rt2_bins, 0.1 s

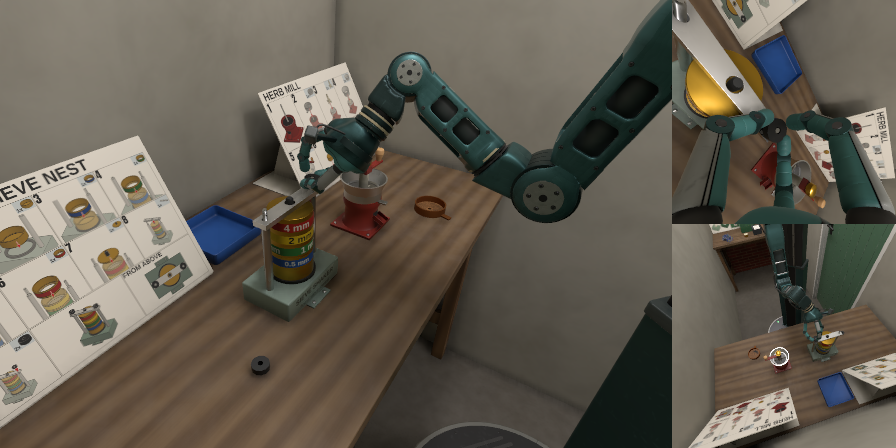R 399 373 224, 56 49 -67, 82 -42 38, 23, tips 0 -23 152, 11 6 148, -21 12 152. Base. Camera -283 537 577, 79 -25 -55, -28 -96 3

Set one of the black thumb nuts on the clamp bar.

0 128 128 128 128 128 128 241 128 125 129 128 128 128 124 130 130 128 128 128
